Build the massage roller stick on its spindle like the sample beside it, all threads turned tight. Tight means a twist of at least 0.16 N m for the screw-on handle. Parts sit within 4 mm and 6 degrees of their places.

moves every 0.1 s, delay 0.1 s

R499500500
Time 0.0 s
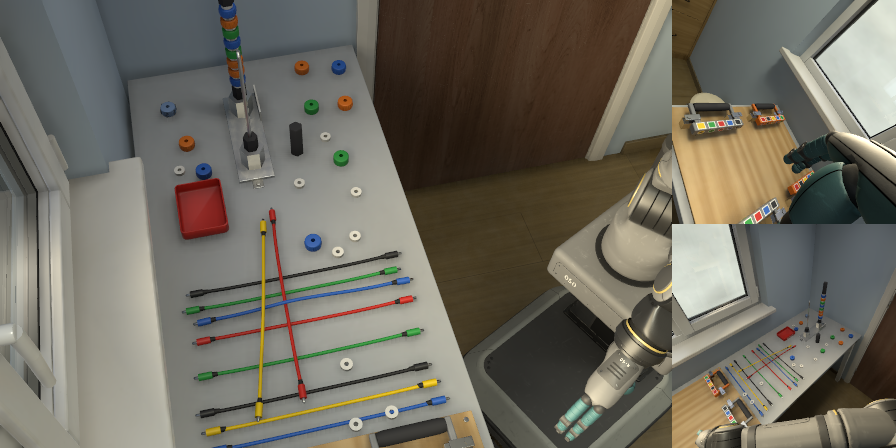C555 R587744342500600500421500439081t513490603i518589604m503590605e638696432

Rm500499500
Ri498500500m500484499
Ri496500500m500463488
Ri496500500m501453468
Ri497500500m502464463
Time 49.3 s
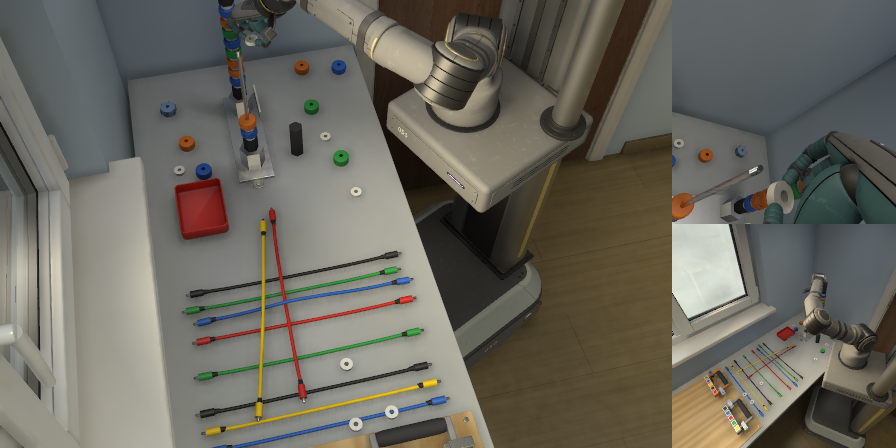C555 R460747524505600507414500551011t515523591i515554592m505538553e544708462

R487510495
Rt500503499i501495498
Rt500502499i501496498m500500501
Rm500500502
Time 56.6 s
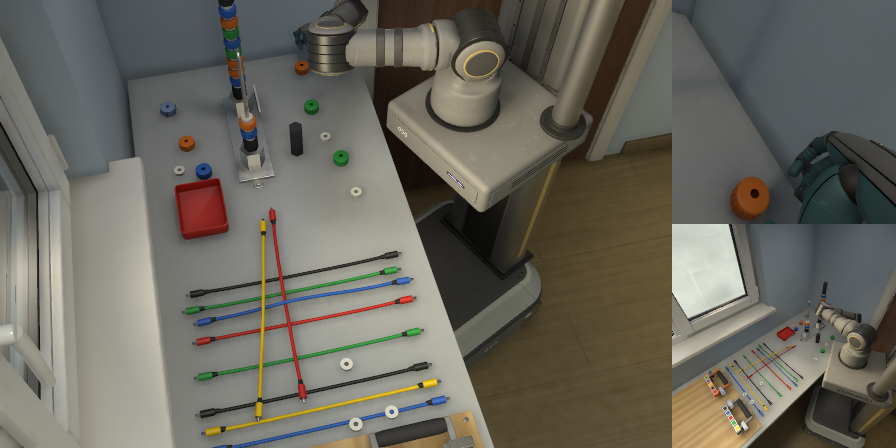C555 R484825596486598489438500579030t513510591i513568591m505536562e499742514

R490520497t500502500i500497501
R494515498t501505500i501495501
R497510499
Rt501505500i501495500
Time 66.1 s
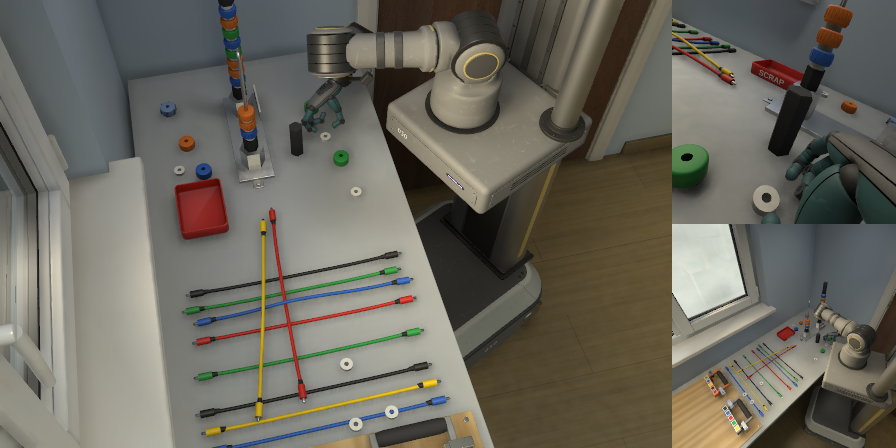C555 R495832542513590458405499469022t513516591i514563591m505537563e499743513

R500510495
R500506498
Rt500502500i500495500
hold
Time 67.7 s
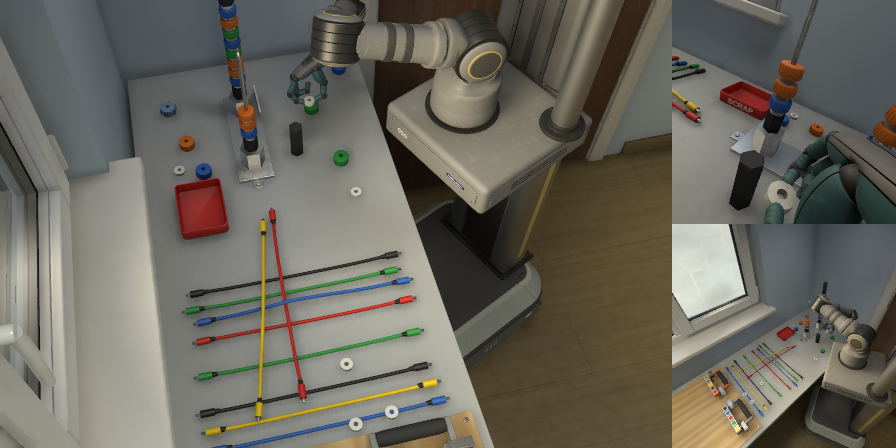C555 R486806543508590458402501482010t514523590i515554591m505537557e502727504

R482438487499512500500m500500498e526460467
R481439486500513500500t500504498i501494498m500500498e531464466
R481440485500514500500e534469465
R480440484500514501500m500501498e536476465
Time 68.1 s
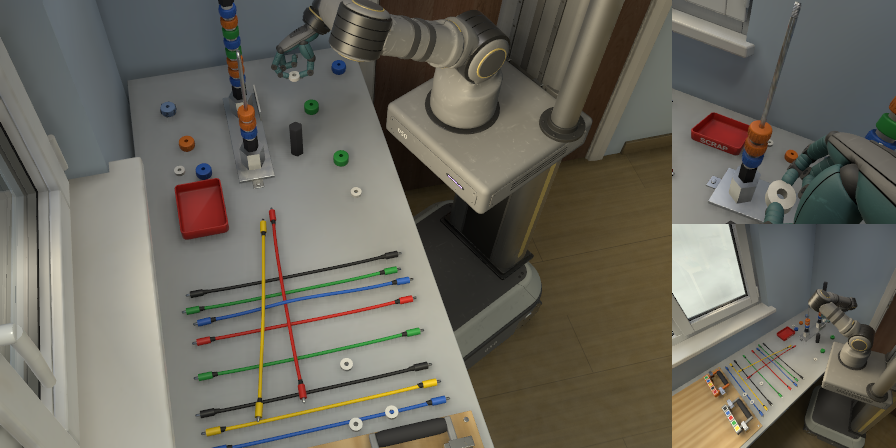C555 R479783538501590457400501499010t514523590i515554592m505537555e511712492

R479440483499514501500e535483466
R476441481499514500500e533491468
R474443480500515500500e530498470
R469449478500517500500e525505472
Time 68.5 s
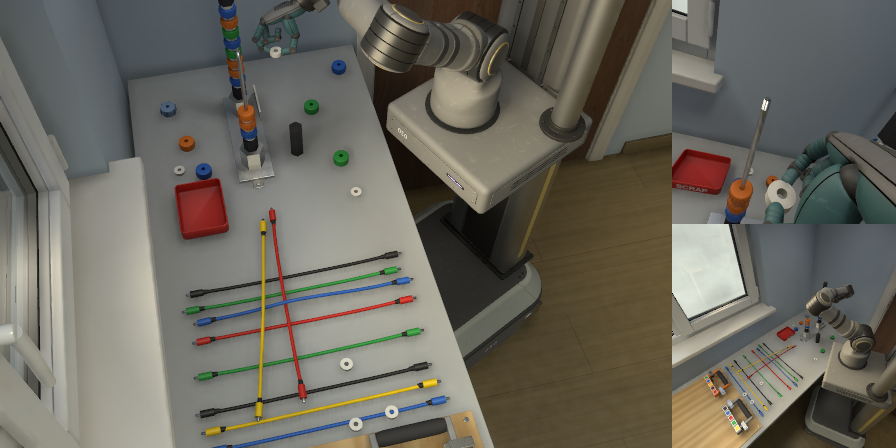C555 R470760532493590457401500517010t514523590i515554592m505538553e524705479

R463456475500518500500e519512474
R464473476500516501500
R471496482500512501500
R482509489499507501500
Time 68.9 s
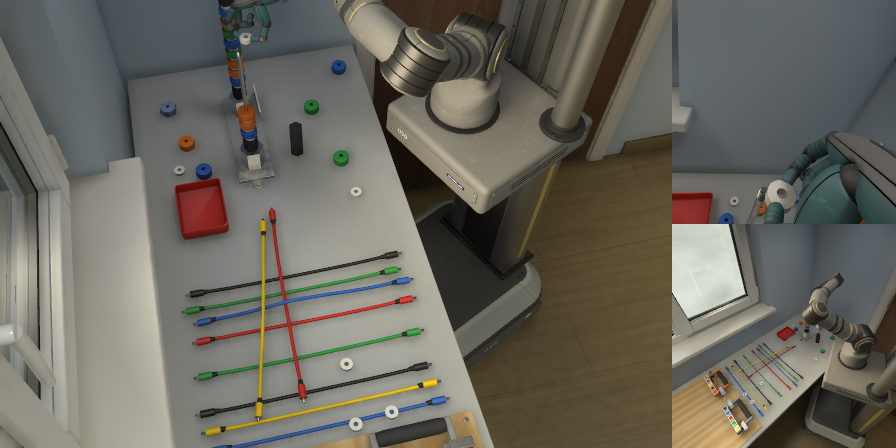C555 R458746523484590460407500538010t514523590i515554592m505538553e532708469

R492509495t500503499
R498504499t500501499i500496498
Rm500500502
hold
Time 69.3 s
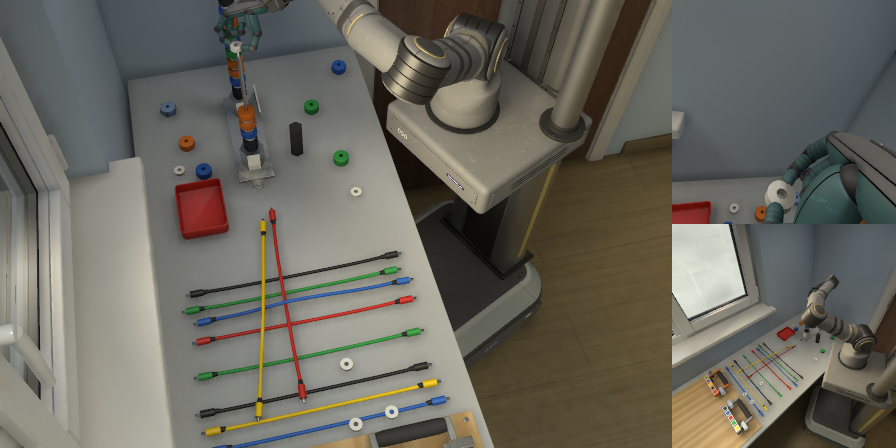C555 R454749521482590460409500541010t515523590i515554592m505538553e533710467

R499500500t500501500m500499503
hold
R500502501
R500503501
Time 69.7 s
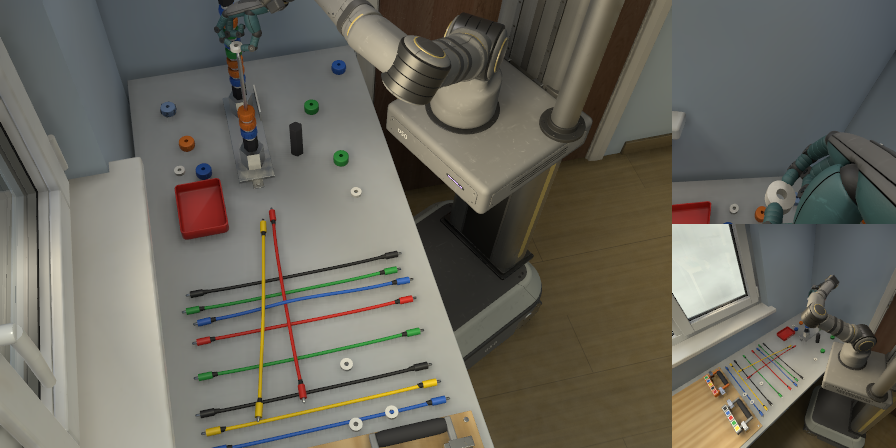C555 R454749521482590460409500541010t515523591i515554591m505537556e533710467

R500505501
R500506500
R500508500
R500514500
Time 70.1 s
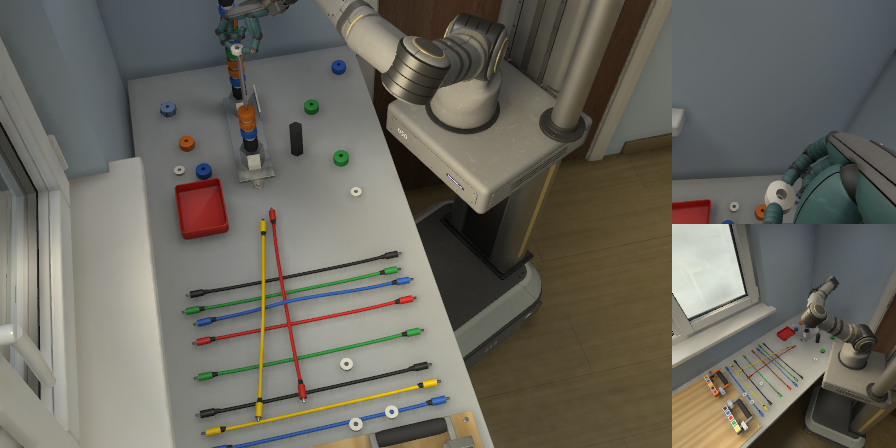C555 R454751521482590460409500541010t515523591i515554591m505537556e532711467

R500526500e496509498
R500539500e493513497
R499551500e490516498
R499558500e488517499
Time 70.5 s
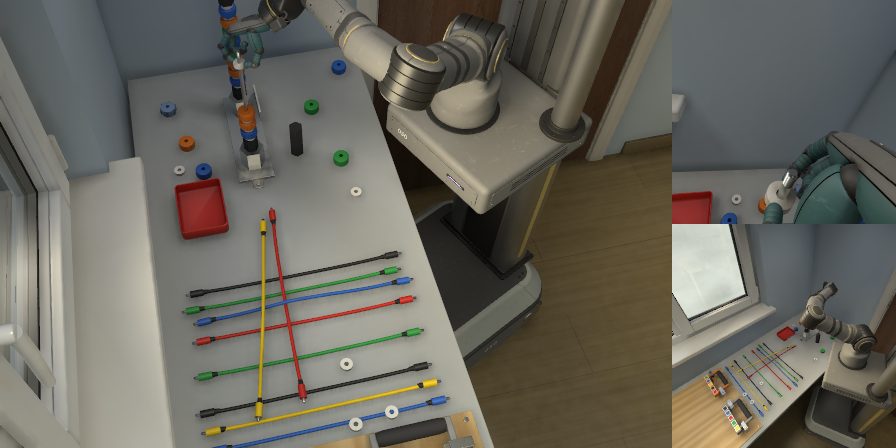C555 R454762521482590460409500541010t515523591i515554591m505537556e531713467

R500561501e486521500
R500556501t499502499
R500546500
R500532500t500501499i501498499
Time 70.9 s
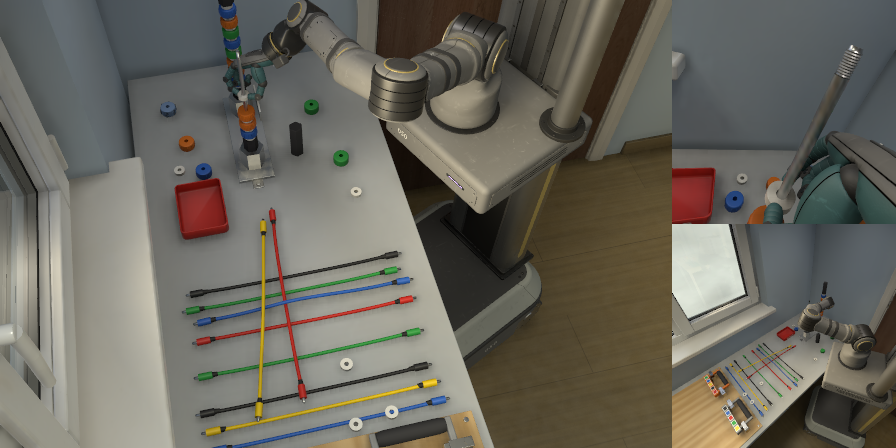C555 R454782521482590460409500541010t515523591i515554591m505537556e526720467

R500519500t501500500i500499500
R500509500t500499500i500501500
Rt500498500i500502500
Rt500497500i500502499
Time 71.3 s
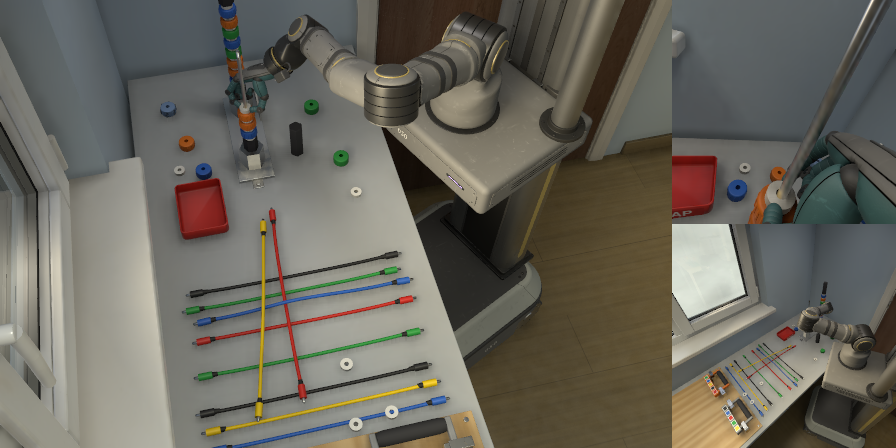C555 R454791521482590460409500541011t515522591i515555592m505537556e524724467

Rt500496501i500503500
Rt499493501i499507500m500500502
Rt499495499m500500504
Rt499498499i499505500m500500505
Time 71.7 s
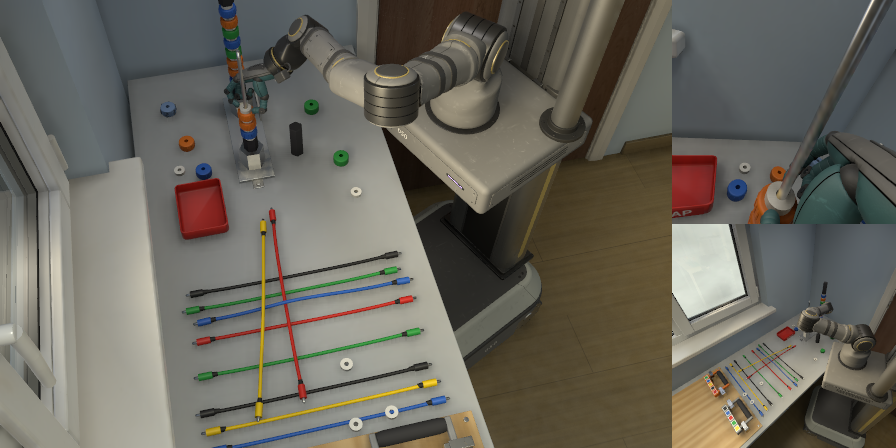C555 R454791521482590460409500541020t514516592i514560592m505537557e524724467

hold
R502499505t499497500i499505500m500500502
R506498513t498495500i499505500m500500501
R512502524e487504510
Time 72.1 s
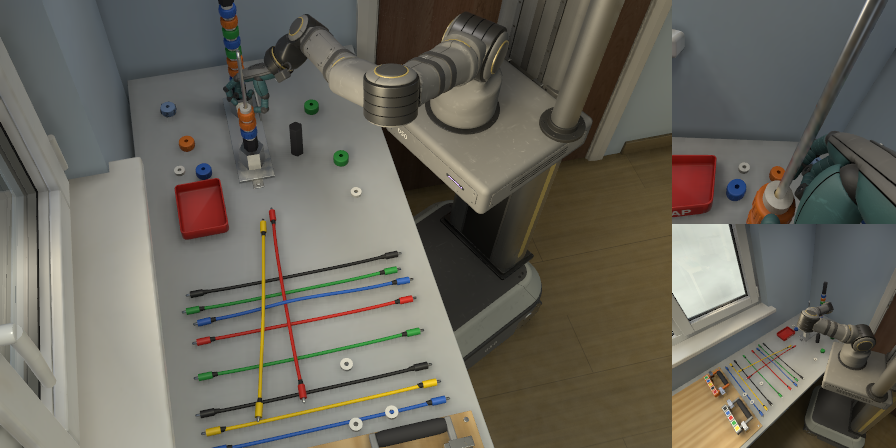C555 R455791522482590460409500541025t513514591i513565592m505537562e524724467

R519510533t500497500i500502500e480509517
R525520538e475514522
R530529540e472519527
R532535540e471523531
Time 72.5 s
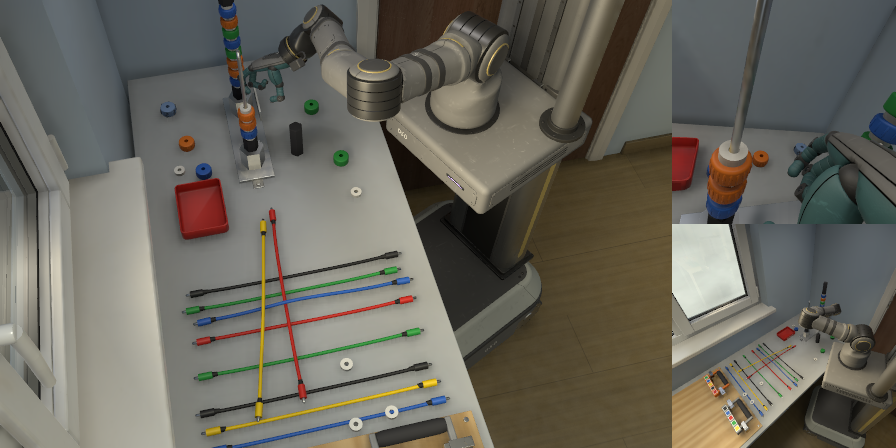C555 R463795534482590460409500541030t513510591i513568592m505537562e517727473

R533538539e472527535
R534536539500499500500e474530539
R535533540500498500500
R535530542
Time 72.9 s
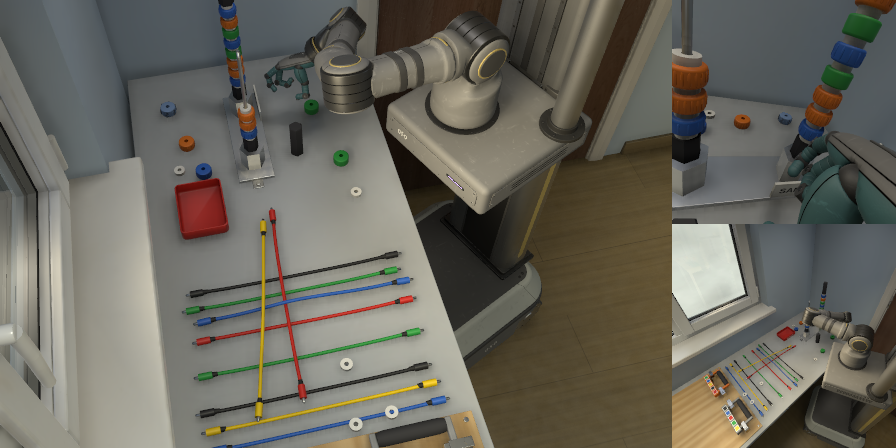C555 R474808547482590460409500541030t513510591i513568592m505537562e506737486

R535529542500498499500e484523554
R531527537e490517554
R525526529e494507549
R516520518500499500500e497501535
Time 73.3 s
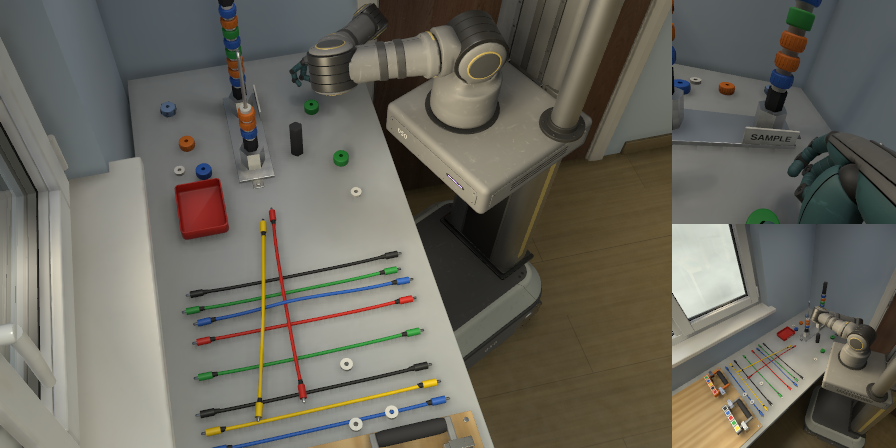C555 R488820564483590459408500538030t513510591i513568592m505537562e500746506

R508511509e499499520
hold
hold
hold
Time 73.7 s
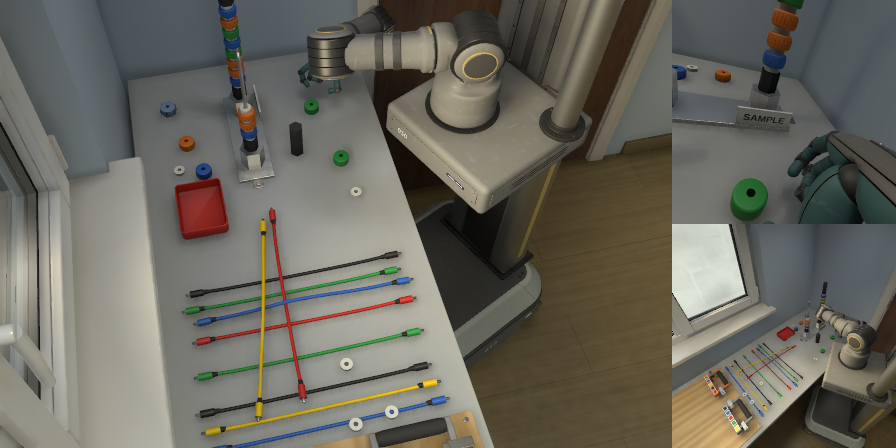C555 R491824568483590459407500538030t513510591i513568592m505537562e499746515

R493508492
R488516485
R487519483
R491517488t500502500i500497500
R495513493t501505500i501495500
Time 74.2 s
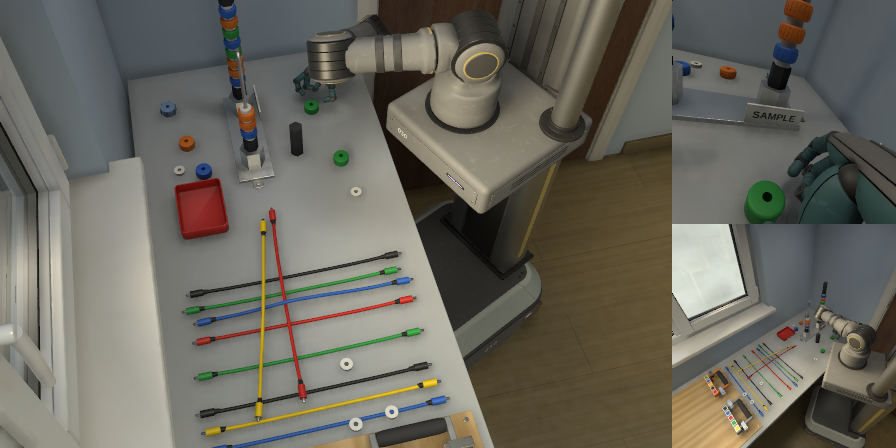C555 R488829564483590459407500538030t513510591i513568592m505537562e500747513

R498509497
R499505499t501505500i501495500
Ri500495500
Ri500495500
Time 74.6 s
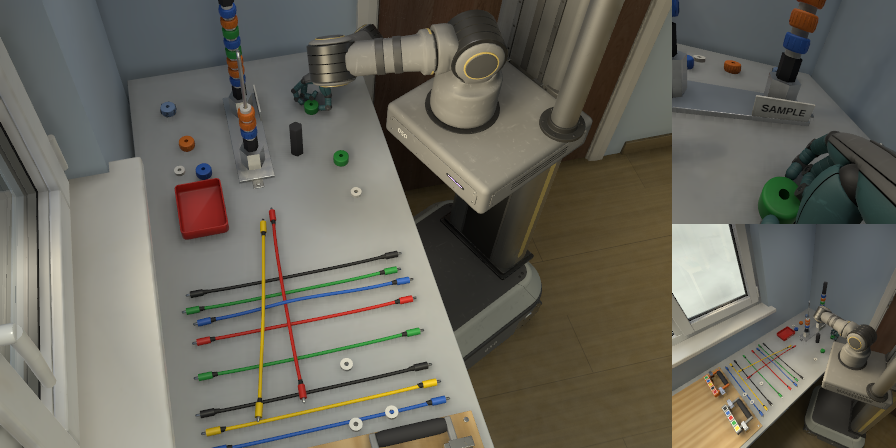C555 R487833562483590459407500538023t514515591i514563592m505536562e500748512

Rt499497500i500497500
Rt499500499i500498499
Rt500503499i501497498m500500498
Rt501505499i501496498m500500497
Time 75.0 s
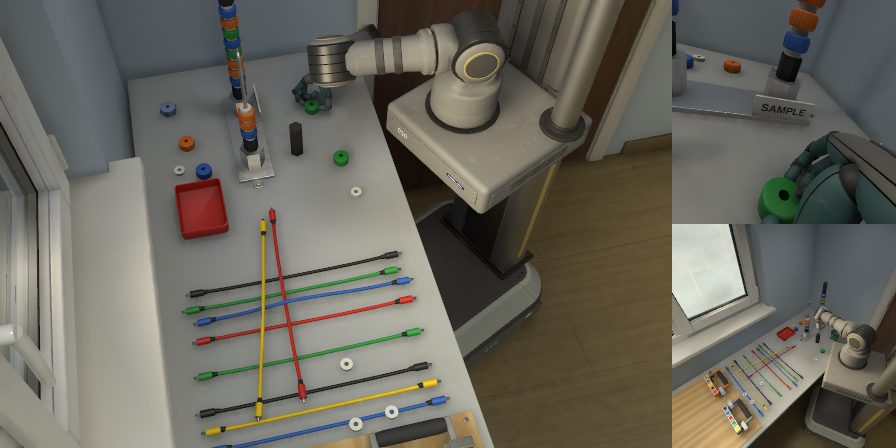C555 R486833562483590459407500538022t513514591i514560592m505536562e500748512

Rt501505499i501495499
R500500500t501506499i501494499m500500497
hold
Rt500505499m500500497
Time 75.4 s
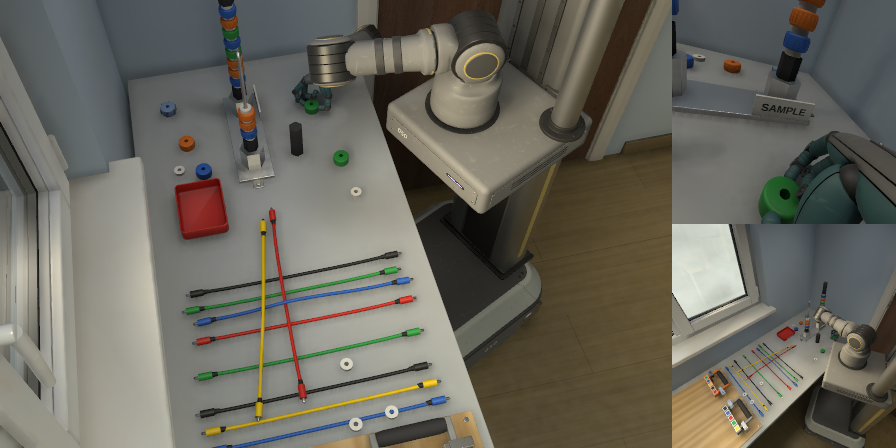C555 R487833562483590459407500538019t514517590i514559591m505537559e500748512

hold
hold
R498490497m500500498
R495477493500501500500
R490461485
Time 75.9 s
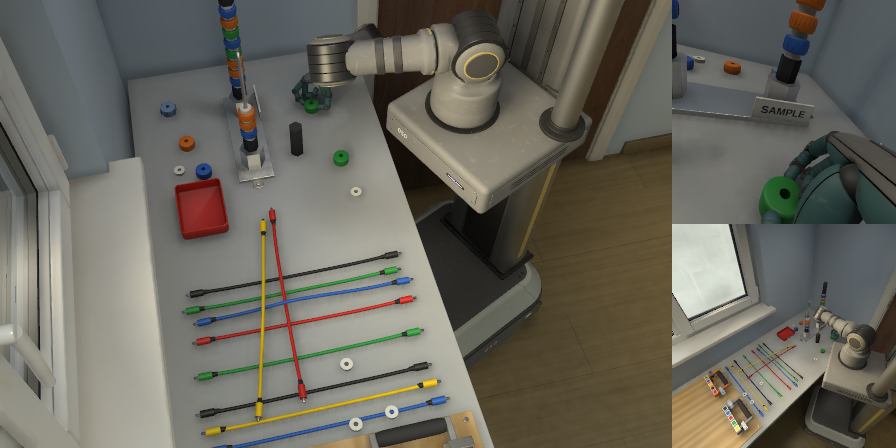C555 R486831562483590459407500538018t514517591i515559592m505537555e500747512

R486450479500502500500m500501498e506465465
R484443476500502500500
R484440476500502500500
R484439478e521458462
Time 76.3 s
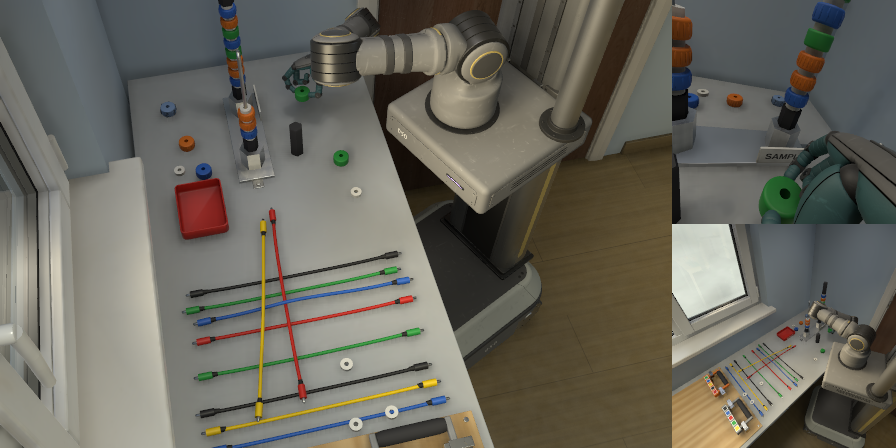C555 R481812554482590460408500540019t514517591i515560592m505537553e501735500

R485439479500501500500e525462464
R485439480500501500500e528466466
R485438480499502500500e531469468
R485438481e532475471
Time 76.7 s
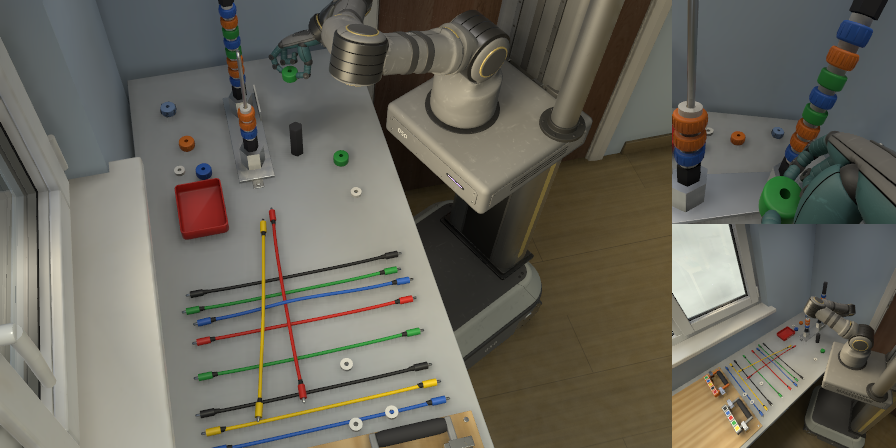C555 R476789546482590461409500542019t514517591i515560592m505538553e510720486

R485439480e531481474
R484439480500501500500e530486476
R482440479500502500500e527490478
R480441477500503500500e524495481
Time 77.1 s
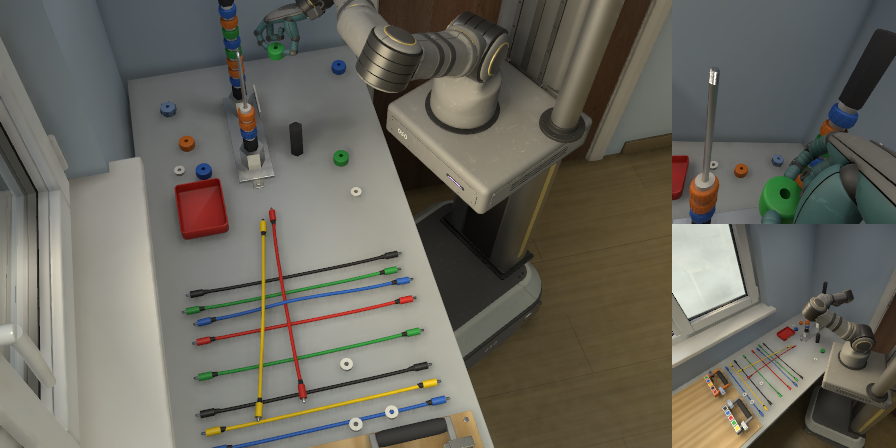C555 R471769540481590460410500543019t514517591i515560592m505538553e522712475

R478444474500503500500e521499483
R473453469500504500500e518504484
R469465465500505501500e514508485
R473487470499504501500e509511487
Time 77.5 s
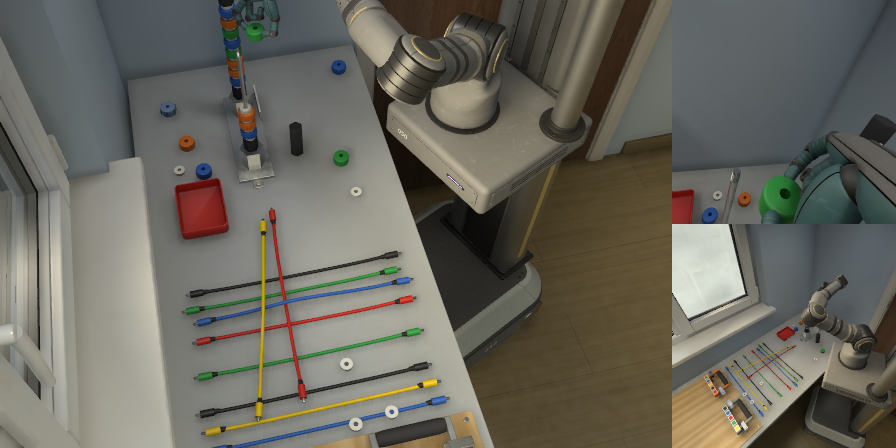C555 R461746529480590462412500548019t514517591i515560592m505538553e531711468

R481505479499503501500
R490511489
hold
hold
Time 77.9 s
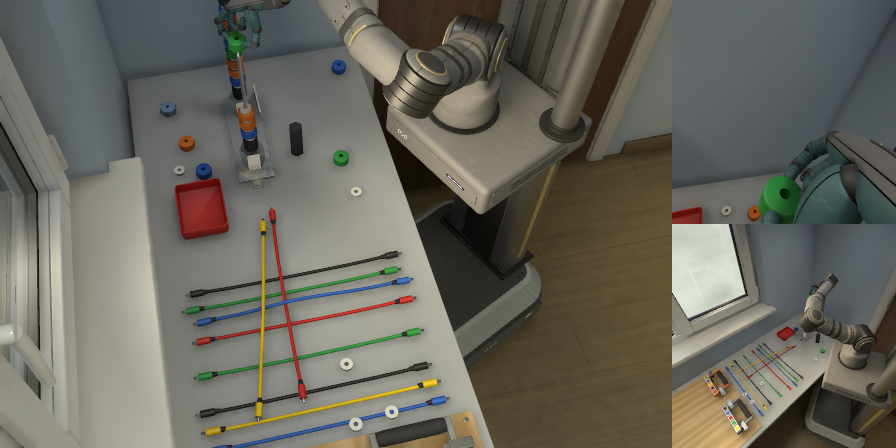C555 R454746521478590462414500551019t514517591i515560592m505538553e533715464

hold
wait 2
R499502500
R499503499
R499505499
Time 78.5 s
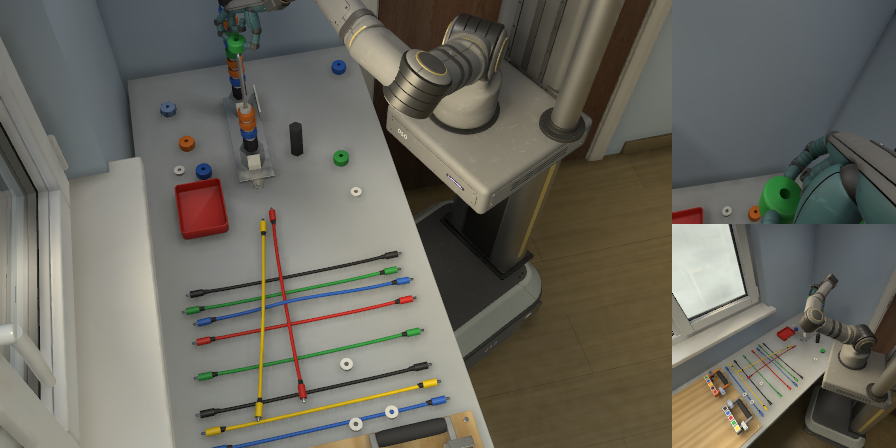C555 R454747521477590462414500551019t514517591i515560592m505538553e533715464

R499506500
R499507500
R500507500
R500505500
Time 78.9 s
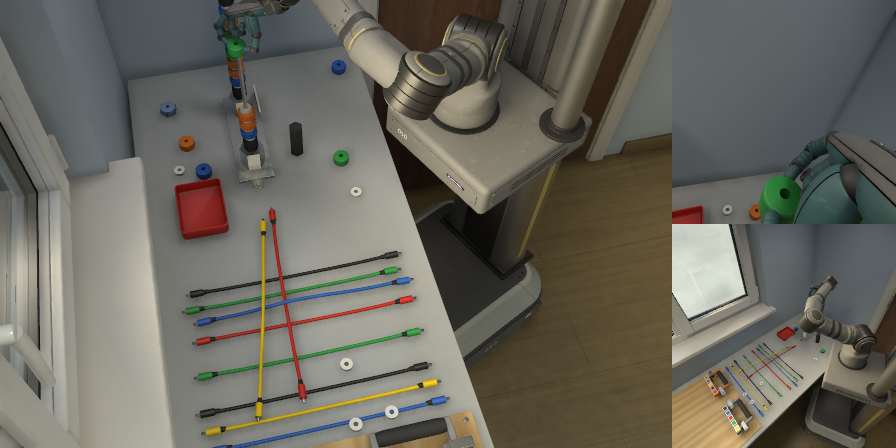C555 R454749521477590462414500551019t514517591i515560592m505538553e533715464

hold
hold
hold
R499514500
R499529500
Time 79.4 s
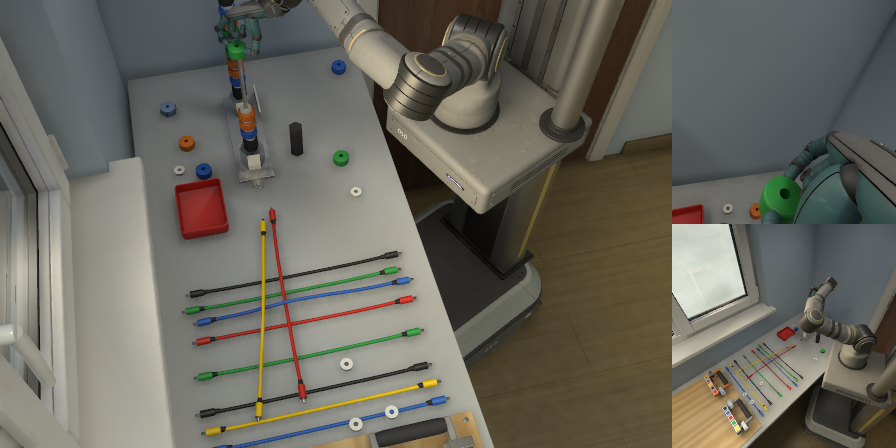C555 R454750521477590462414500551019t514517591i515560592m505538553e533716464

R500544500e496514496
R500552500e493519496
R500557501e491521497
R500556501e491521498
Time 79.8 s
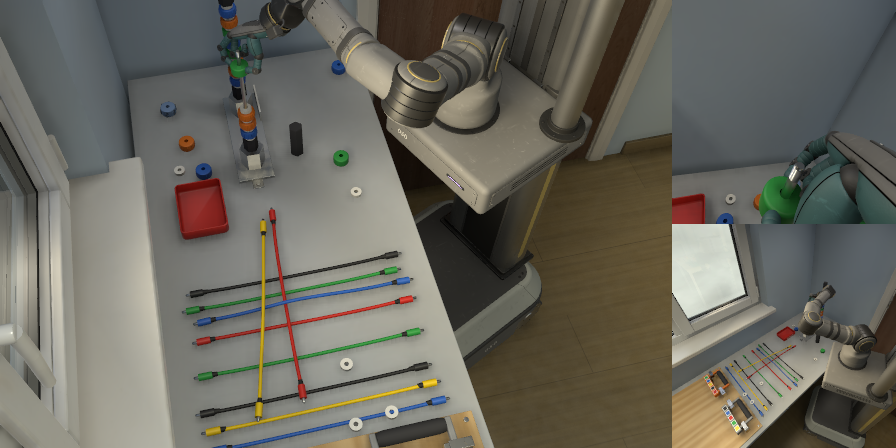C555 R454764521478590462414500551019t514517591i515560592m505538553e532720463

R500549501
R500538500t500503499i500495498
R500524500t500501500i500498500
R500513500t500499500i500501500
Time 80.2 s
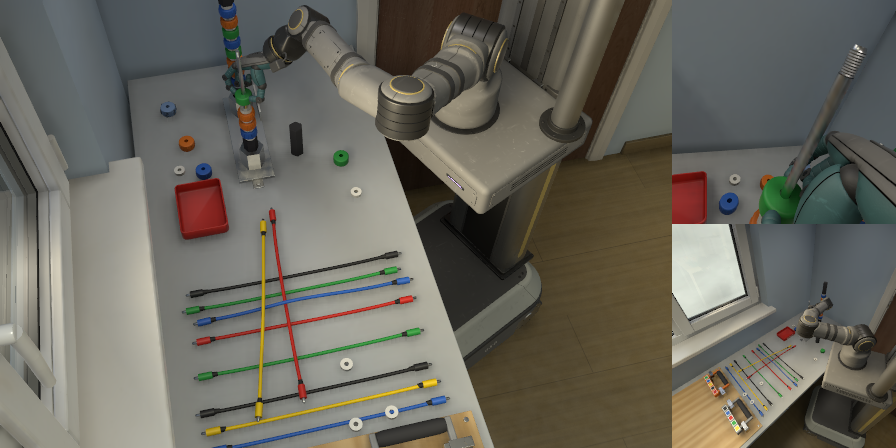C555 R454783521477590462414500551019t514517591i514560592m505538553e529727463

R500505500t500498500
Ri500502500
Rt500497500i500502500
Rt500494500i500507500m500500501
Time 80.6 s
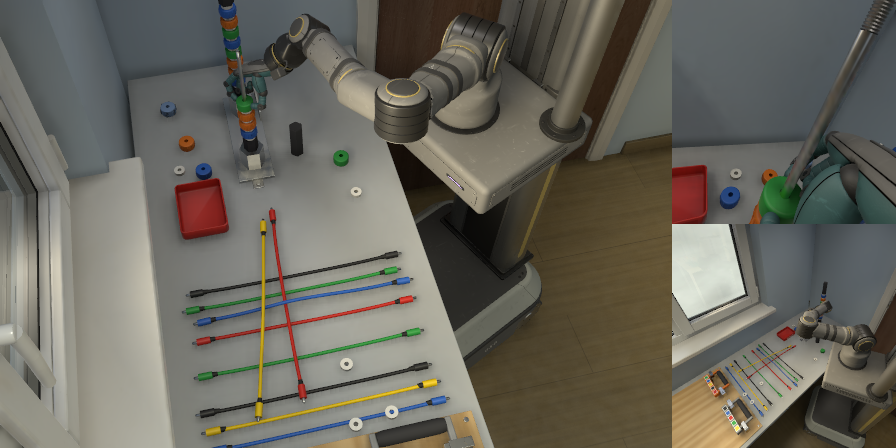C555 R454787521477590462414500551021t514515591i514561592m505538553e528728463

Rt498494500i499507499m500499505
Rt498497499i499505499
R501500502t499499500m500500505
R506498508500501499500m500500505
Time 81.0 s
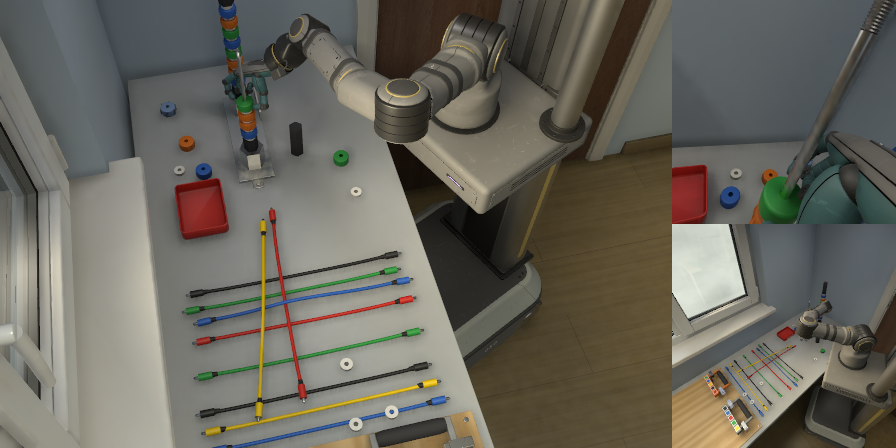C555 R454787521477590462414500551030t513510591i513568591m505537556e528728463

R512497515501504499500
R521498514504511497500m500500503
R528501506507518495500t500501499i500497500
R531507495508523493500t500504499i500495500e547504474
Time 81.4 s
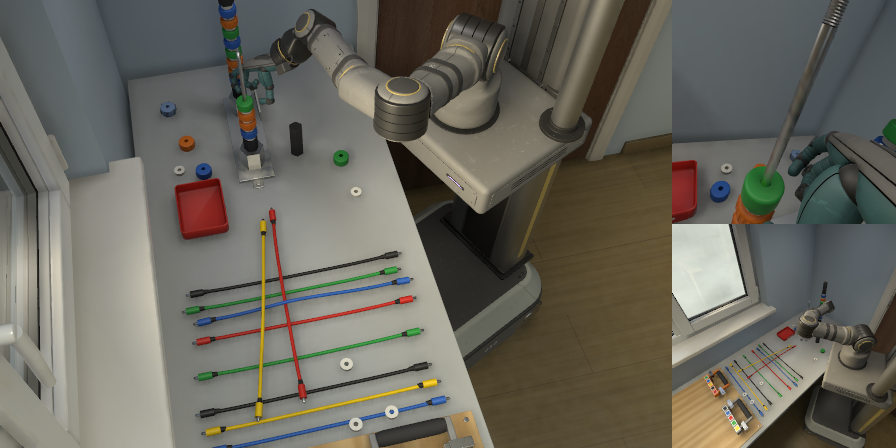C555 R458786525477591465417500556030t513510591i513569591m505537561e529727462

R530513488509524491500
R530523484510521489500i500499500
R530531481511516488500t501504500i501497500m500500499
R533537479510513488500t501501500i500499500m500500501e541512489
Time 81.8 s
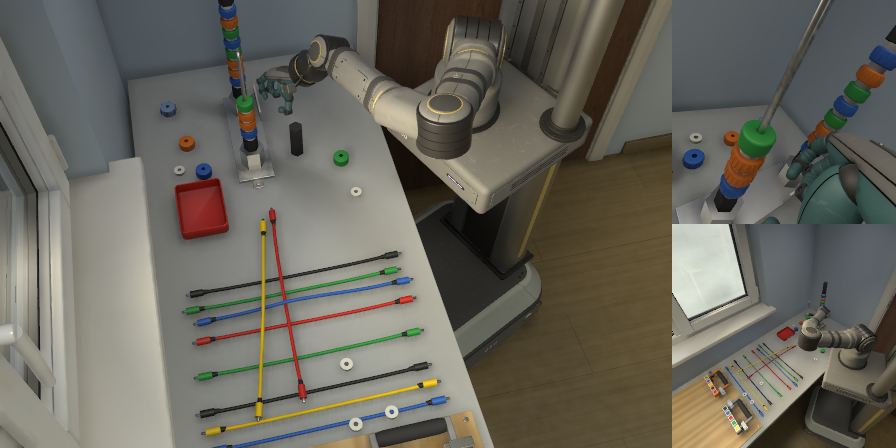C555 R470791522479596482437501577025t513513590i513564591m505537562e547728454

R535538477508511489500i500497499m499500500e539518492
R537534477506512491500i499500500m500500501e541520494
R539530478505513491500i500499500e541522497
R542528477504515492500t500501500i500501500e543521500
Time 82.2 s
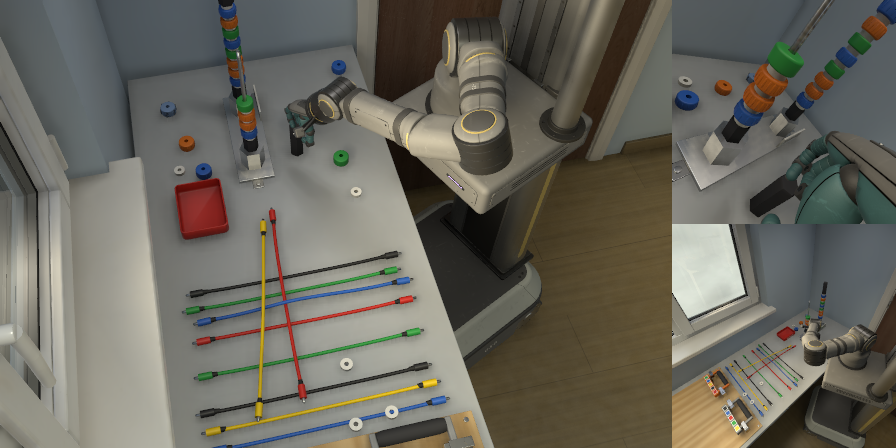C555 R484805514491599495450500586022t514515590i514562591m505537562e562734450

R545528477503517492500i500501500e541519503
R547528476503519492500e536515505
R547528476502519492500e528512507
R541527479501517493500e522507505
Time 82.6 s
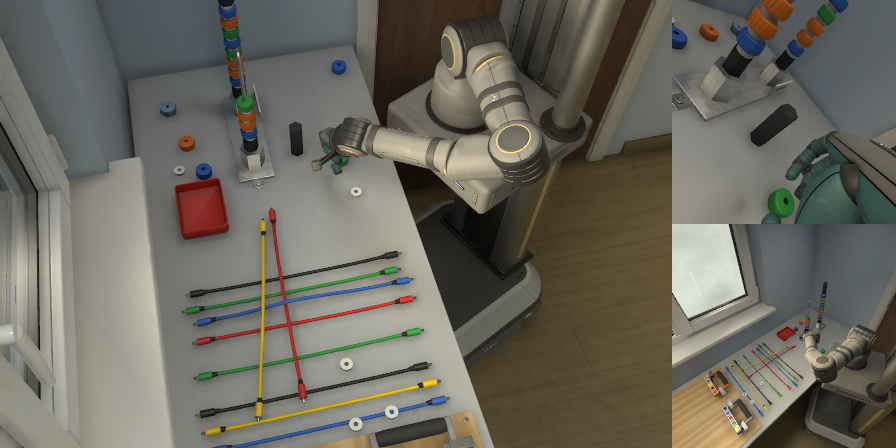C555 R501816506501600501468500595022t514516590i514563591m505537563e578741451

R532524484500513494500
R519516491500508496500
hold
hold
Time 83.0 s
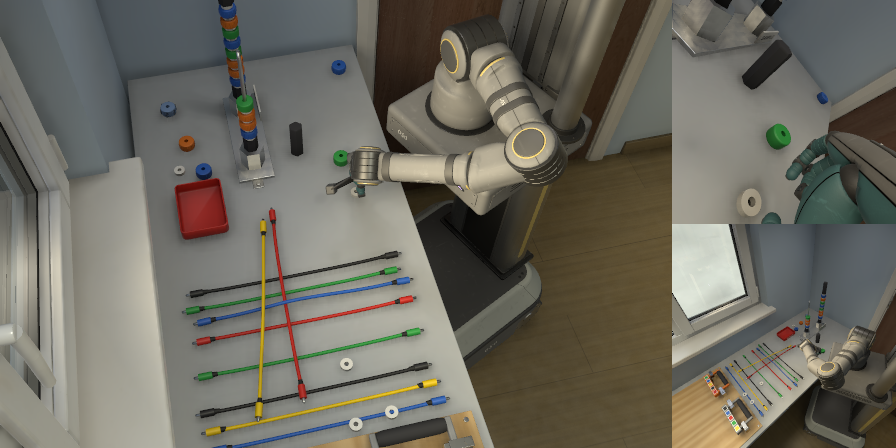C555 R514824499508600502485500599022t514516590i514563591m505537563e584743452

R499500500
hold
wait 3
R498500500
hold
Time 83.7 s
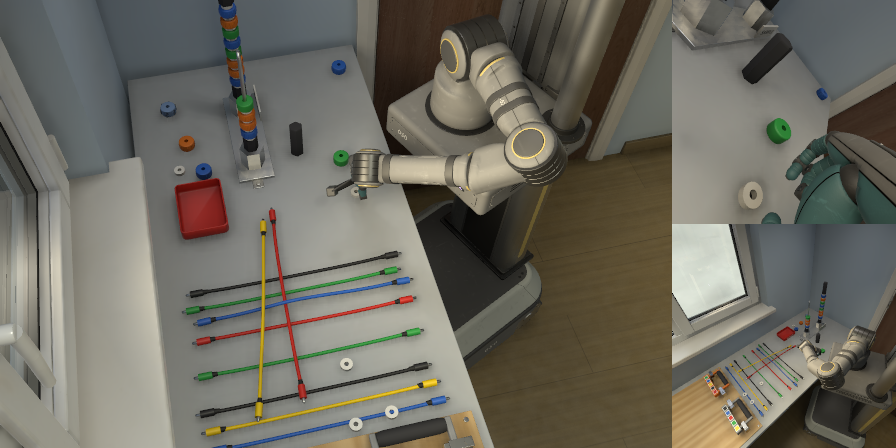C555 R514825499509600501486500599022t514516590i514563591m505537563e584743452

hold
hold
R498510503
R496520505
R495525505
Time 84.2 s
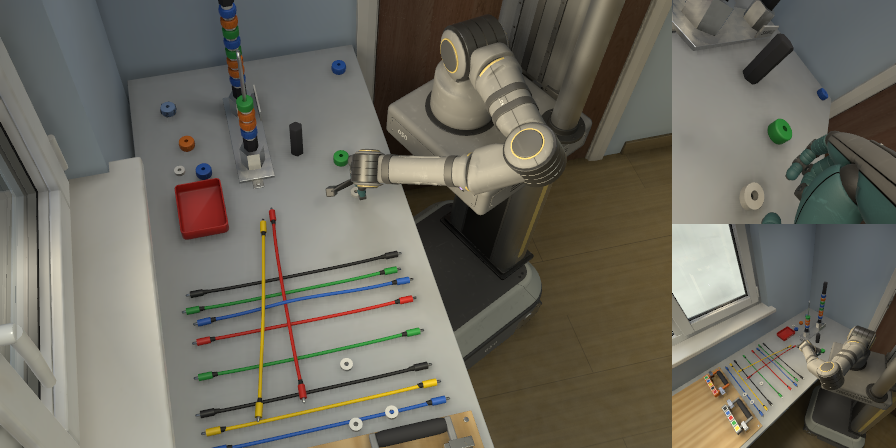C555 R514826499508600501486500599022t514516590i514563591m505537563e583744452

R496522504t500502500i500498500
R498516503t500505500i500495500
R499511501
Ri501495500
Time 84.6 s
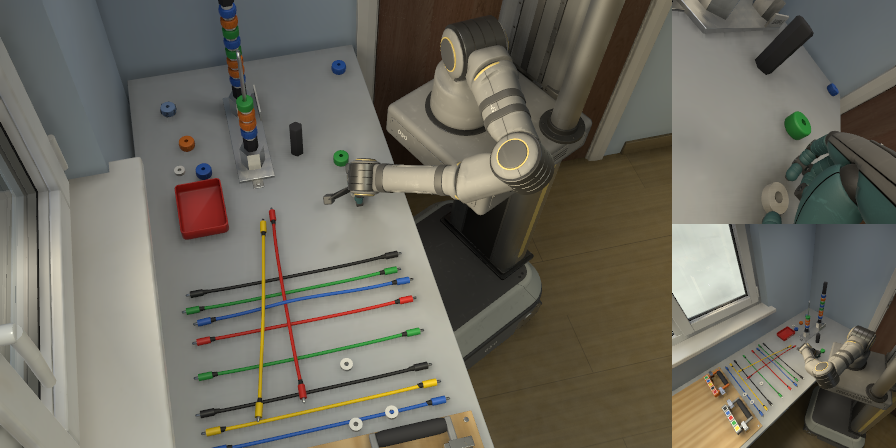C555 R513834500509600501486500599021t514516590i514562591m505537563e579748451

Rt501502500i501495500
R499501500
Rt500502500i500496500
Rt500503500i500496501
